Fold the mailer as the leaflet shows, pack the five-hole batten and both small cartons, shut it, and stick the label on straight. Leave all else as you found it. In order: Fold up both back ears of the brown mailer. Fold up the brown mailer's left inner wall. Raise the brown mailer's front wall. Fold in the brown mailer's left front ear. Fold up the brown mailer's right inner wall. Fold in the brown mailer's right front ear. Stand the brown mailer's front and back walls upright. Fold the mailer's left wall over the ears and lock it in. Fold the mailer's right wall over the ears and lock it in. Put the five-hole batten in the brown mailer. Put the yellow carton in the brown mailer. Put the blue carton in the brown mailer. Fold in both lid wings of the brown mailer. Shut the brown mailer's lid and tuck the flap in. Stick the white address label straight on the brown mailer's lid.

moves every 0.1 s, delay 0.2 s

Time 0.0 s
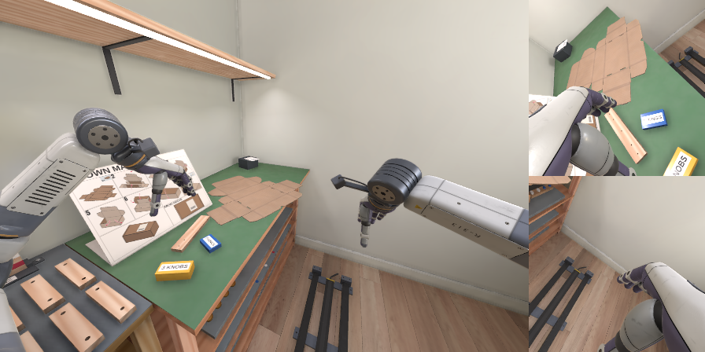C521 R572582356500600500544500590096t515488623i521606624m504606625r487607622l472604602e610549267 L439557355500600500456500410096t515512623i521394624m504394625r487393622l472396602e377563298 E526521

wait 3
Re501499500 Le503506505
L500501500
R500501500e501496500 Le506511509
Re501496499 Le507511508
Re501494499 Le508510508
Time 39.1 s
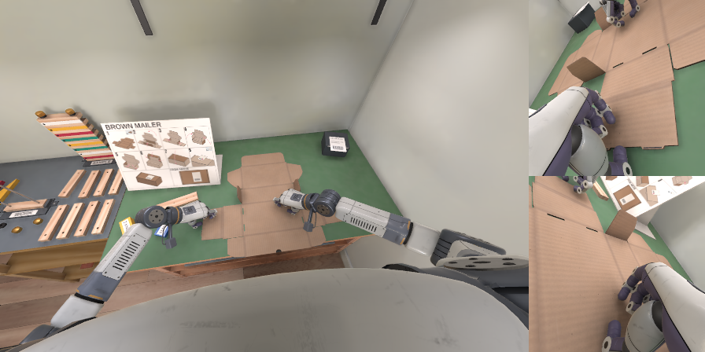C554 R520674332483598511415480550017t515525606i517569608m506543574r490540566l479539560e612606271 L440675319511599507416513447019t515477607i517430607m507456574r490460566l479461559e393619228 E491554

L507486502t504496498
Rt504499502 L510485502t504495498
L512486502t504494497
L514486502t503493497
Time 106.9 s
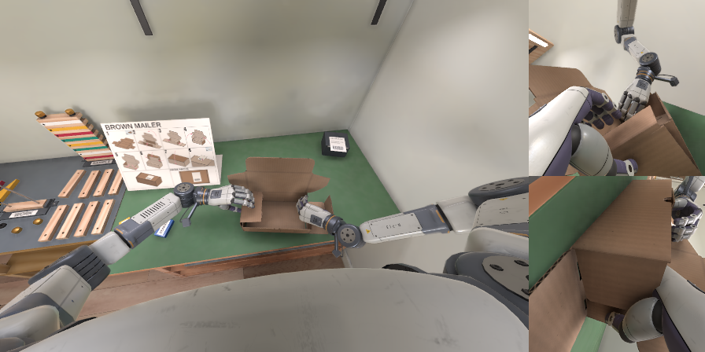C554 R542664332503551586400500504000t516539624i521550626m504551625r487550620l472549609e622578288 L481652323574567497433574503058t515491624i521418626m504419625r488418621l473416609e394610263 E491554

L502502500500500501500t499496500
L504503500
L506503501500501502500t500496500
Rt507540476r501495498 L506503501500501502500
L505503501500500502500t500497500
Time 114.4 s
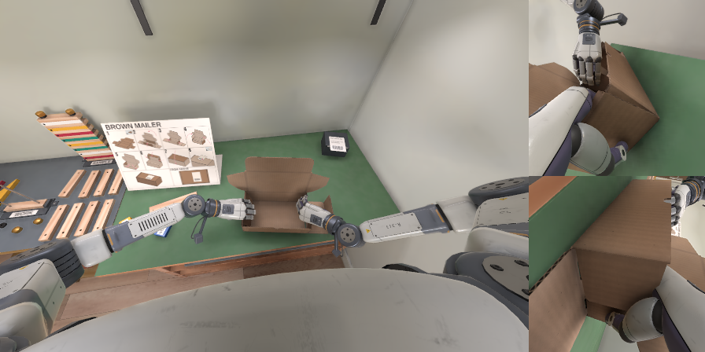C554 R541664332503551586400499503000t515539624i521550626m504551625r488550620l472549609e622578289 L480669322533590530406530514020t513467621i521432625m504433625r487434621l472435609e385602265 E491554

Lt504490498
hold
hold
Lt500501500i500498500m500497500r500496500l499495500
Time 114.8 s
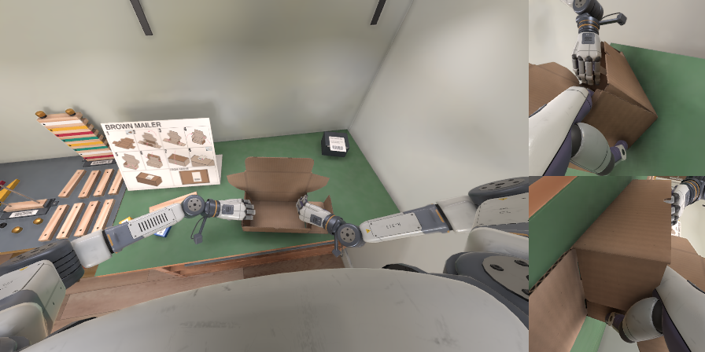C554 R541664332502551586400499503000t515539624i521550626m504551625r488550620l472549609e622578289 L480669322533590530406530514018t513466621i521432625m504433625r487434622l472434609e385602265 E491554

Lt500501500i499495500m500496499r501494500l500492500
Lt500499500i499495500m501496499r501494500l500492500
Lt500498500i499496499m501496499r501494500l500492500
Li500496499m501495499r499494500l500494500
Li501495500m500494500r499495500
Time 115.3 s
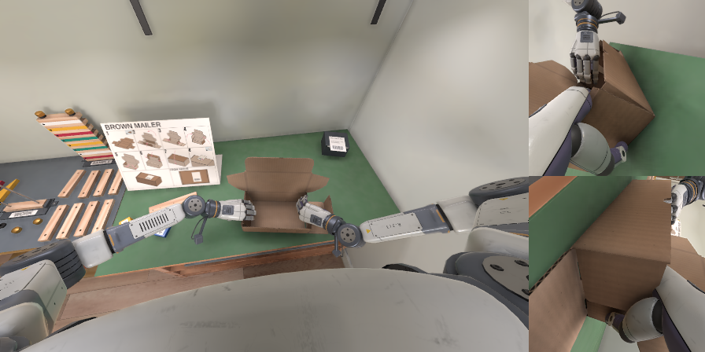C554 R541663332502551586400499503000t515539624i521550626m504551625r488550620l472549609e622578288 L480670322533590528406530513026t512467621i520426625m504427625r488427622l472426609e386602265 E491554

Li502493500m499493501
hold
hold
L500509501
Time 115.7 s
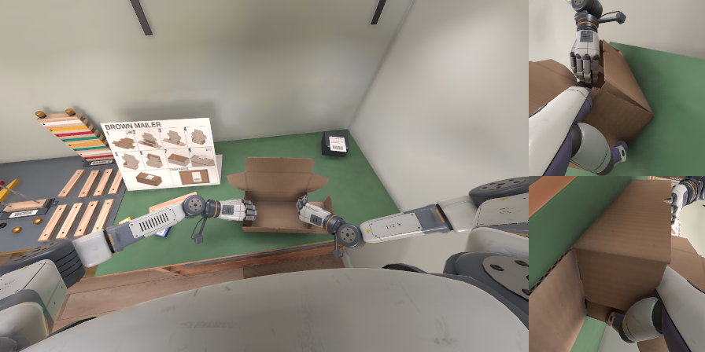C554 R541664332502551586400499503000t515539624i521550626m504551625r488550620l472549609e622578288 L480670322532590528405530513032t512467621i521419625m504421625r487422622l472421609e386602265 E491554

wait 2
L499510501
L499511501
L498513501
L497515501
L497516501
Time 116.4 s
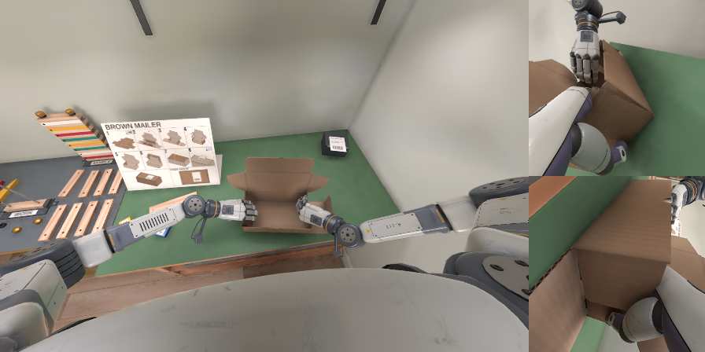C554 R541664332503551586400499503000t515539624i521550626m504551625r488550620l472549609e622578288 L480671322533590528406530513035t512467621i522416625m503418625r487421622l472421609e386602265 E491554

L496518502i499505501m500502500r500501500
L496519502501500501500i499504501
Li499503501
L495518501
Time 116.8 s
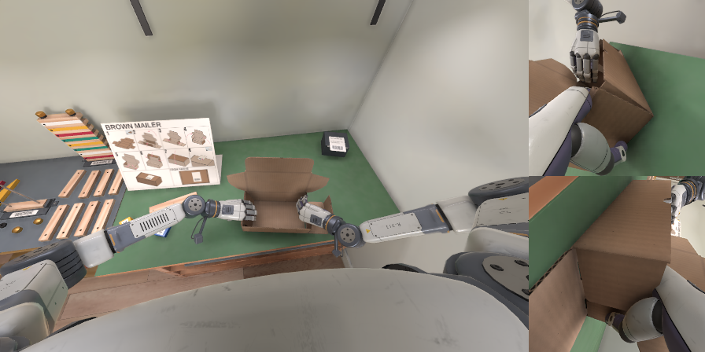C554 R541664332502551586400499503000t515539624i521550626m504551625r488550620l472549609e621578289 L479671322533590527405530513034t512466621i522417625m503418625r487421622l472421609e386603265 E491554

hold
hold
Lt503511504i500500499m501505500r501505500l501504500
hold
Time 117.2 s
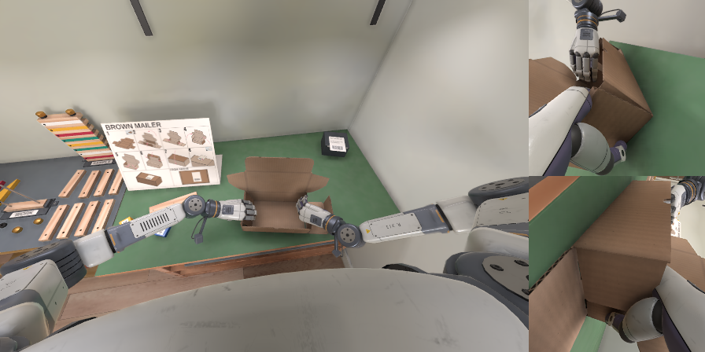C554 R541664332502551586400499503000t515539624i521550626m504551625r488550620l472549609e621578289 L479671322532591527405530512032t512466621i521418626m503420626r487422622l472421609e386603265 E491554

L496517502t503511503m500502500r500501500l500504500
Lt504496500i500508500m500503499r500503499l500499500
Lt505481493i500517498m500507497r500505499
L496516502501501500500t507470486i499522496m500511497r500506499
